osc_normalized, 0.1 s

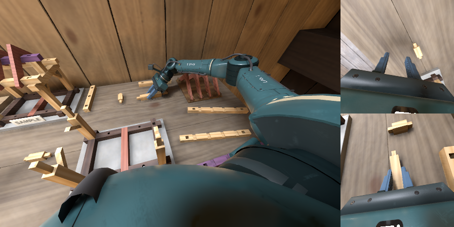R 597 -187 18, 14 69 -71, 98 -20 1, 23. L 432 381 121, 0 0 -100, 50 -87 0, 44. Base. Head -30 48. Camera 98 -39 428, 58 -33 -74, -50 -87 0

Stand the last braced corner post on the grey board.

[0.000, 0.001, 0.031, 0.000, 0.000, 0.000, 0.99, 0.000, 0.000, 0.000, 0.000, 0.000, 0.000, 0.20, 0.000, 0.000, 0.000, 0.000, 0.000]
